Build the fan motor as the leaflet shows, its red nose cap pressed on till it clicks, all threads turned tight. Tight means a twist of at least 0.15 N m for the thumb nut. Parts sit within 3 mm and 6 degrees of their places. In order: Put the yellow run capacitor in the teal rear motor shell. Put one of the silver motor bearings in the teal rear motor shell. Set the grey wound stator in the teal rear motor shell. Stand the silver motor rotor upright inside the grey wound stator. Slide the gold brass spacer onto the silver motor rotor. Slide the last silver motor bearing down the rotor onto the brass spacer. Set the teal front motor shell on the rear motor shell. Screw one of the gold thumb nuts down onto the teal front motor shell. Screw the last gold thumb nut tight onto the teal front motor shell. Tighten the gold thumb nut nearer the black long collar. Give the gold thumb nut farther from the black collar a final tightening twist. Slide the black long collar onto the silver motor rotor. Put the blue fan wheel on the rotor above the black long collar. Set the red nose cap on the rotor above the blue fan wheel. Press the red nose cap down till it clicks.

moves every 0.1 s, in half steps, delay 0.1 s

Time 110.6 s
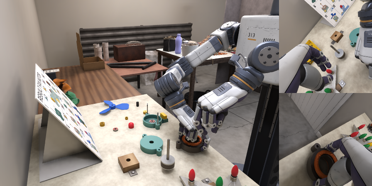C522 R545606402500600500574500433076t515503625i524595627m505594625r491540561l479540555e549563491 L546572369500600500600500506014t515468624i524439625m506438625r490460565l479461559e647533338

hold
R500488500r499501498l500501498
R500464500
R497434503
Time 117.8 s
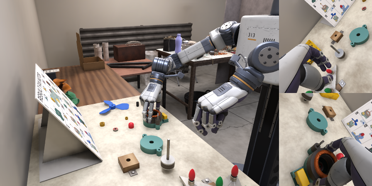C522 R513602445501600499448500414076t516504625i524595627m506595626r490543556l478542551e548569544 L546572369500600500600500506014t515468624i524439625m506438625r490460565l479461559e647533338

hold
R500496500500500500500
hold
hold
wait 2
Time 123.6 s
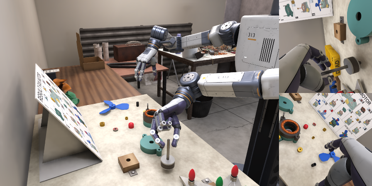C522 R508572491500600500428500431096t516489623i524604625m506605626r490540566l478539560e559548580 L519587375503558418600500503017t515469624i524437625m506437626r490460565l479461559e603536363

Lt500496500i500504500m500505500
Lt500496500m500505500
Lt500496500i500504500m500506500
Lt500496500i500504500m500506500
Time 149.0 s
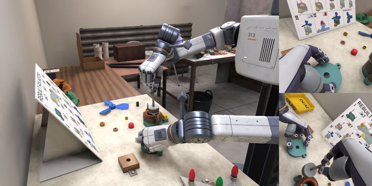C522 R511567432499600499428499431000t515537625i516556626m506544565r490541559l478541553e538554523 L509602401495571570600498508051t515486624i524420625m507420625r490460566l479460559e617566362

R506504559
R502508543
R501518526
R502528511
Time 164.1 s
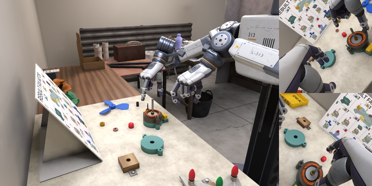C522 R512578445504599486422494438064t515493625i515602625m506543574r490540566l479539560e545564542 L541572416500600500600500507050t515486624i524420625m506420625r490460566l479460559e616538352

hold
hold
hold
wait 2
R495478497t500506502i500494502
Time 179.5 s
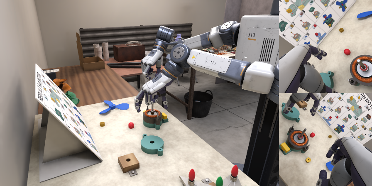C522 R514572478500600500427500431019t517523607i517571608m507544574r490540566l479539559e552554569 L510584422500600500599500515096t515508624i524398625m506397625r490460566l479460559e596541372

L495554415500484500500t500501500e527522474
L495558420500484500500e523522480
L496558446
R500500500 L498552476
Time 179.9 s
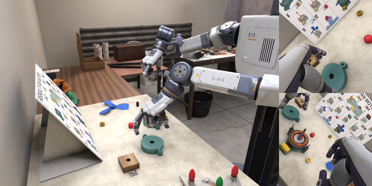C522 R514572478500600500427500431019t517523607i517571608m507544574r490540566l479539559e552554569 L509596405500600500597500526096t515510624i524396625m506396625r490460566l479460559e602546366

L500534494
hold
hold
hold
L499512498
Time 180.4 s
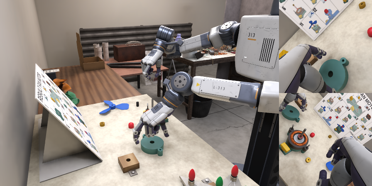C522 R514572478500600500427500431019t517523607i517571608m507544574r490540566l479539559e552554569 L509601403500600500597500526096t515510624i524396625m506396625r490460566l479460559e604549365

L500524497500498500500
L502528499
L500522500
L500512500
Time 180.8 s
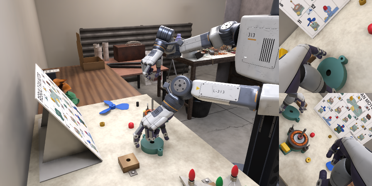C522 R514572478500600500427500431019t517523607i517571608m507544574r490540566l479539559e552554569 L509605403500600500596500527096t515510624i524396625m506396625r490460566l479460559e604551366

L500506500
hold
Lt500495500i500506500m500505500
hold
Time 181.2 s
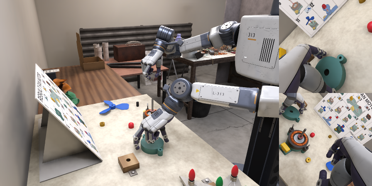C522 R514572478500600500427500431019t517523607i517571608m507544574r490540566l479539559e552554569 L509607403500600500596500527096t515510624i524396625m506396625r490460566l479460559e604552366

Lt500494501i500505500m500505500
Li500505500m500505500
Li500506500m500505500
Lt500504499i500506500m500505500
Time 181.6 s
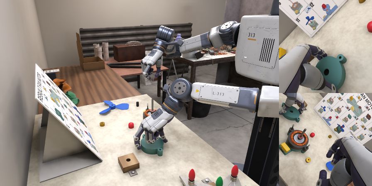C522 R514572478500600500427500431019t517523607i517571608m507544574r490540566l479539559e552554569 L509607403500600500596500527086t515504625i524404625m506403625r490460566l479460559e604552366

Li500501500m500505500
Li500499500m500505500
Lt500502500m500505500
Lt500496501i500503500m500501500
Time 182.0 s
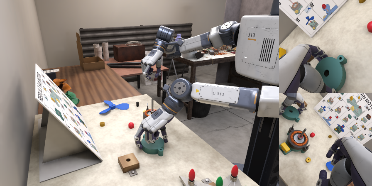C522 R514572478500600500427500431019t517523607i517571608m507544574r490540566l479539559e552554569 L509607403500600500596500527084t515507624i524408625m506409625r490460566l479460559e604552366

Lt500487503i500507501m500504500r500500498l500500499
Lt500479503i499511501m500507500r500500497l500500497
Lt500479502i499510500m500510499r500500497
Lm500511499r500500497l501499498
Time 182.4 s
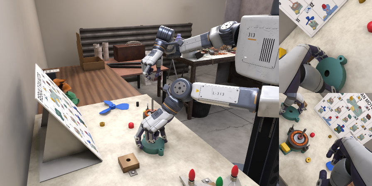C522 R514572478500600500427500431019t517523607i517571608m507544574r490540566l479539559e552554569 L509607403500600500596500527078t515504625i524410626m506410625r490460564l479460558e604552366

Lt501483502r500500497l501499498
Lr500500497l501499498
Lt501482502r500500497l500500498
L500496500
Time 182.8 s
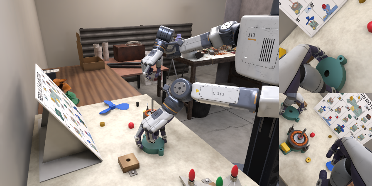C522 R514572478500600500427500431019t517523607i517571608m507544574r490540566l479539559e552554569 L509607403500600500596500527077t515503625i524411625m506411625r490460560l479459555e604552366

L500474503r500499498l500500498
L500446506
L501422523500502500500e489462496
L502410543500504500500t500482502r499499498l500499499e480454504
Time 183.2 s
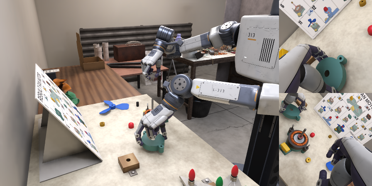C522 R514572478500600500427500431019t517523607i517571608m507544574r490540566l479539559e552554569 L509602403500600500596500527077t515503625i524411625m506411625r490459558l479459552e604550366

L504416566500508500500
L503430580500508500500
L503440590500508500500r500498499l500500499
L505444591500510500500
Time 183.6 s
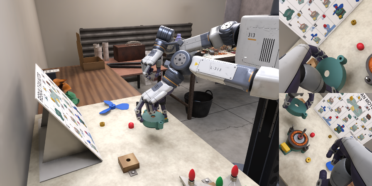C522 R514572478500600500427500431019t517523607i517571608m507544574r490540566l479539559e552554569 L509584416500600500597500523077t515503625i524411625m506411625r490458556l478458551e599542369

L504442594500510500500
L505448591500508500500e467468544
L504476584501508502500
L503512568500508500500
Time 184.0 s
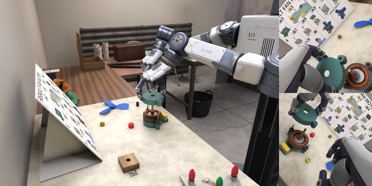C522 R514572478500600500427500431019t517523607i517571608m507544574r490540566l479539559e552554569 L511573435499600500599501516077t515503625i524411625m506411625r490457556l478458551e591536378

L501542538
L500550513
L500536500501500502500
L502512499
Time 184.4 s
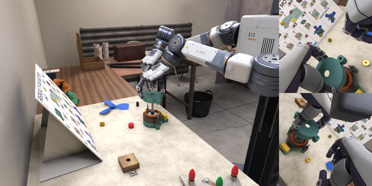C522 R514572478500600500427500431019t517523607i517571608m507544574r490540566l479539559e552554569 L511579445500600500599500513077t515503625i524411625m506411625r490457556l478458551e589540384

hold
hold
L500510500499500498500
L499522498t499482501
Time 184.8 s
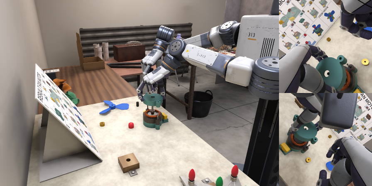C522 R514572478500600500427500431019t517523607i517571608m507544574r490540566l479539559e552554569 L511581445499600500599501513077t515503625i524411625m506411625r490457556l478458551e589541383

L500528500497500500500
L500524500497500500500
L498514501
hold
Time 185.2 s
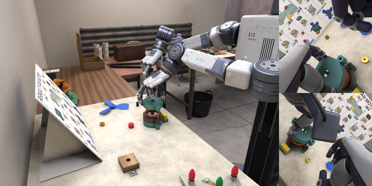C522 R514572478500600500427500431019t517523607i517571608m507544574r490540566l479539559e552554569 L511586445499600499599501513077t515503625i524411625m506411625r490457556l478458551e589543384

hold
hold
L501502502
L501504502
L501508502
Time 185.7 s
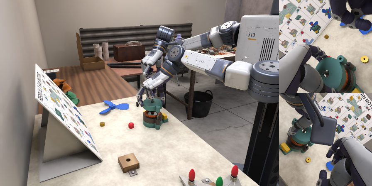C522 R514572478500600500427500431019t517523607i517571608m507544574r490540566l479539559e552554569 L511587445499600499599501513077t514503625i524412625m506411625r490457556l478458551e589544384

L502508499
L502508499
L500508500
L500506500
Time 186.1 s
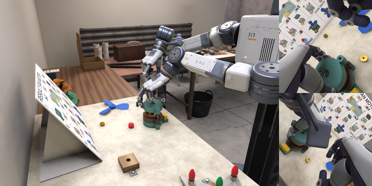C522 R514572478500600500427500431019t517523607i517571608m507544574r490540566l479539559e552554569 L511588445499600499599501513077t514503625i524411625m506411625r490457556l478458551e590545384

Le499494498
hold
L501500502499502498500
Lt501482502
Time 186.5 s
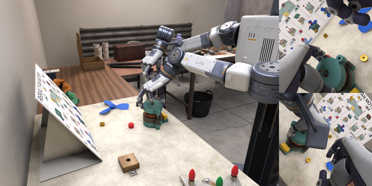C522 R514572478500600500427500431019t517523607i517571608m507544574r490540566l479539559e552554569 L511589445499600499599501513077t514503625i523411625m506411625r490457556l478458551e589544384

hold
L501508502
L501524502
L500534503
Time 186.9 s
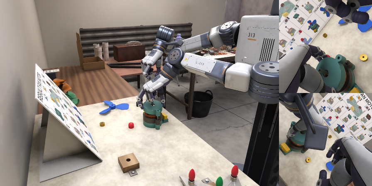C522 R514572478500600500427500431019t517523607i517571608m507544574r490540566l479539559e552554569 L511590445500600498599501512077t515503625i524411625m506411625r490457556l478458551e589544384

L498530501
L501518502
hold
hold
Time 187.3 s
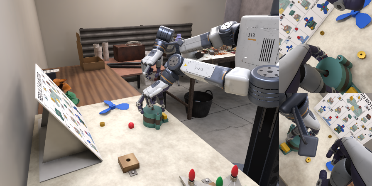C522 R514572478500600500427500431019t517523607i517571608m507544574r490540566l479539559e552554569 L511595445500600498599500512077t515503625i524411625m506411625r490457556l478458551e590547385

hold
Rt500500501i500501502 L500500500
Rt501495508i499508510
Rt501483516i498521516
Rt500472515i499527513
Rt500473507i500521505
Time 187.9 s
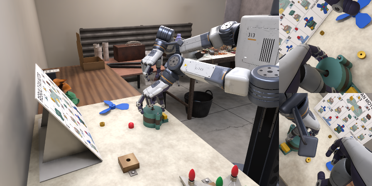C522 R514572478500600500427500431031t518516616i515581619m507544574r490540566l479539559e552554569 L511595445500600498599500512077t515503625i524411625m506411625r490457556l478458551e590547385

Rt498482500i501513499
Rt497492499i500506499
Rt498497499
hold
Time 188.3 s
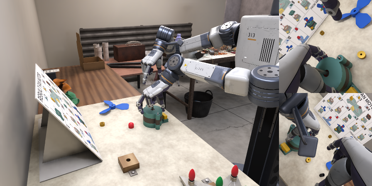C522 R514572478500600500427500431071t516489623i515605624m507544574r490540566l479539559e552554569 L511595445500600498599500512077t515503625i524411625m506411625r490457556l478458551e590547385

hold
Rt500514502i500488502 Lt500492501i500505500m500505499
Rt500515502 Lt499500500i500501500m500501500
Ri500487501 Lt500502500i500498500m500498500
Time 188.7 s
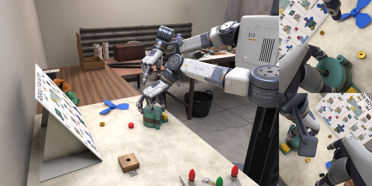C522 R514572478500600500427500431067t515491623i515602625m507544574r490540566l479539559e552554569 L511595445500600498599500512077t515503625i524411625m506410625r490457556l478458551e590547385

Rt500506500i500489500 Lt500503499i500496500m500496500
Ri500489500 Lt500505499i500487500m500488500r500501502l500501501
Rt500502498i500490500 Lt500506498r500504504l501502505
Rt500509500i500489500 Lt500503500i500494500r500501505l500501504
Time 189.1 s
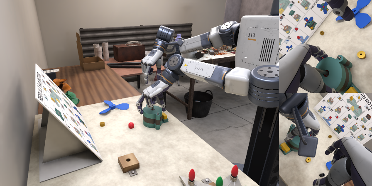C522 R514572478500600500427500431045t515504625i515585626m507544574r490540566l479539559e552554569 L511595445500600498599500512088t515507624i524404626m506405625r490457556l478459551e590547385

Rt500511500i500489500 Lt500498501r500501503l501502504
Rt500511500i500494500 Lt500497501r500499504l501501504
Rt500509500i500495500 Lr500500504l501500504
Rt500505500i500498500
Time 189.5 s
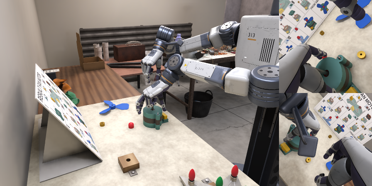C522 R514572478500600500427500431028t515515625i515573626m507544574r490540566l479539559e552554569 L511595445500600498599500512095t515508624i524399626m506398625r490459561l479461556e590547385

Ri500493499 Lr500500502
Rt500504500i500499500 Ll500500501
Rt500504499i500497499 Lr500501501
Rt500503500i500502500 L502486499t500503499i500496499m500498500r500501501
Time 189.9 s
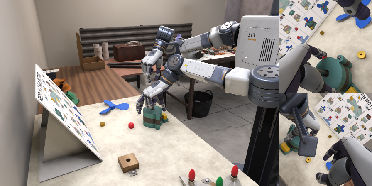C522 R514572478500600500427500431020t515520625i515568625m507544574r490540566l479539559e552554569 L511595445500600498599500512094t515508624i524399626m506398625r490459565l479461559e590547385

L505462496
R497500497 L517444480
R493498492500498500500 L542440453500502500500e527468440
R488512484 L562446434
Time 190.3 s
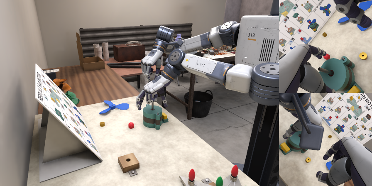C522 R513572478500600500427500431018t515523625i515570625m507544574r490540566l479539559e552555569 L513589444500600498599500512096t515510624i524396625m506396625r490460566l479461560e590545382

R483542477500498500500 L568452426503502500500
R479564476500496500500 L569456424502504499500
R478570477 L569456424502504499500
R480566477 L568456426502504499500e572476427
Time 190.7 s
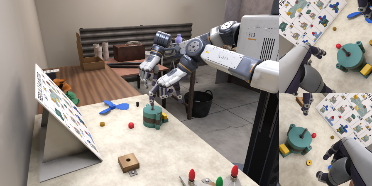C522 R510579474500600500429500430018t515523625i515570625m507544574r490540566l479539559e552558566 L526578428499600499600501510096t515511623i524396625m506396625r490460566l479461560e602540365

R482564479498498501500 L569456424502504499500e577472431
R484558482 L562472434
R487556485500498500500 L546502452500502497500
R488546489 L525518473
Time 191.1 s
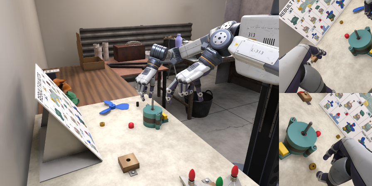C522 R506594469500600500430500428018t515523625i515570625m507544574r490540566l479539559e553565561 L542569412499600500600501507096t515511623i524396625m506396625r490460566l479461560e620536349

R492536494
R496528498
R499522498
R499516498
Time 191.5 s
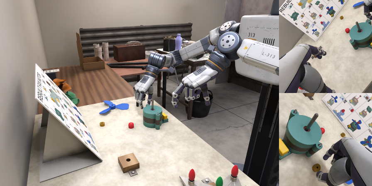C522 R504601468500600500430500428018t515523625i515570625m507544574r490540566l479539559e554567560 L544572410500600500600500507096t515511623i524396625m506396625r490460566l479461560e622537348

R499510498
R500506500
hold
hold
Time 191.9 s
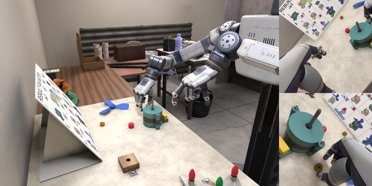C522 R504604467500600500430500428018t515523625i515570625m507544574r490540566l479539559e554568560 L544572410500600500600500507096t515511623i524396625m506396625r490460566l479461560e621537348

R500500500
hold
R500506500
R502518499
R503524500
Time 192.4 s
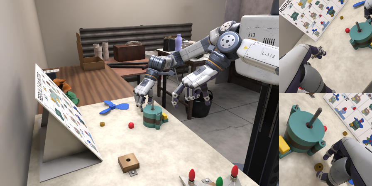C522 R504605467500600500430500428018t515523625i515570625m507544574r490540566l479539559e554568560 L544572410500600500600500507096t515511623i524396625m506396625r490460566l479461560e621537348

R503524500
R500516500
R500508500e498496501
R500504500
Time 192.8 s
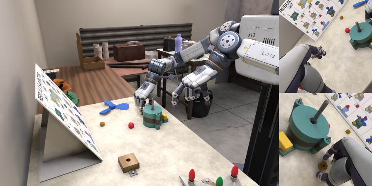C522 R505609467500600499430500428019t515523625i515570625m507544574r490540566l479539559e555570560 L544571410500600500600500507096t515511623i524396625m506396625r490460566l479461560e621537348

L500502500
Rt500506500i500496500
hold
Ri500495500
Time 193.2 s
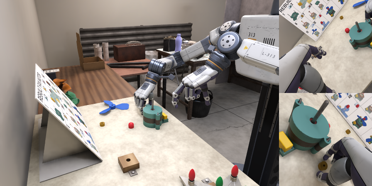C522 R505609467500600500430500428017t515524625i515568625m507544574r490540566l479539559e555569560 L544572410500600500600500507096t515511623i524396625m506396625r490460566l479461560e621537348

Rt500507499i500495500
Rt500507499i500495500
Ri500495500
Rt500501500i500497500
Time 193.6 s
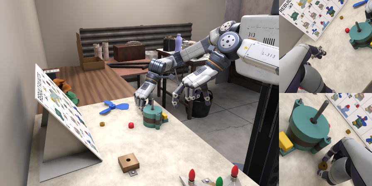C522 R505609467500600500430500428010t515528625i515563626m507544574r490540566l479539559e555569560 L544572410500600500600500507096t515511623i524396625m506396625r490460566l479461560e621537348

Rt500504499i500496499
Rt501509497i501492497m500500497r500500498l500500498
Rt501513496i502489496r500500497l501500497
Rm500500497r500500497
Rm500500497r500500497l501501497
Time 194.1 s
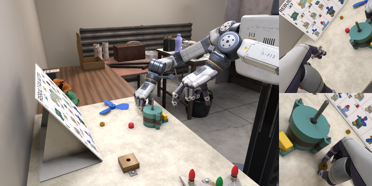C522 R505609467500600499430500428008t515529624i515561625m507544572r490540564l479539558e555569560 L544572410500600500600500507096t515511623i524396625m506396625r490460566l479461560e621537348

Rm500500497r500500497
hold
Rm500500497r500501497l500500498
R500490500
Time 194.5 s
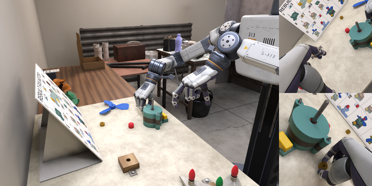C522 R505609467500600499430500428008t515530624i516561625m507544568r490540560l479540555e555569560 L544572410500600500600500507096t515511623i524396625m506396625r490460566l479461560e621537348

R500468500m500500497r500501497l500500498
R499444496501496502500
R499432490501494502500m500500497r500501498l500501498
R500434482500486500500
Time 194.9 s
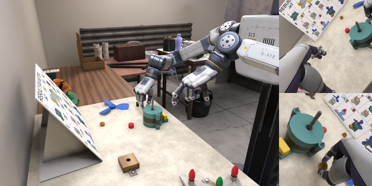C522 R505601467499600500432500427008t515530624i516561625m507544565r490542557l479540552e554567560 L544572410500600500600500507096t515511623i524396625m506396625r490460566l479461560e621537348

R500444476500474500500
R499450472498466501500
R498454467498464501500
R498470470498470501500
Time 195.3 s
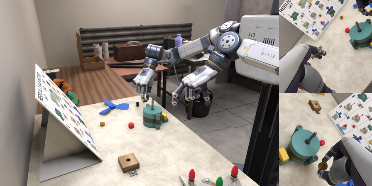C522 R505589461499600499447499415008t515530624i516561625m507544563r490542556l478541551e549563556 L544572410500600500600500507096t515511623i524396625m506396625r490460566l479461560e621537348

R499496477500478500500
R498510486500486500500
hold
hold
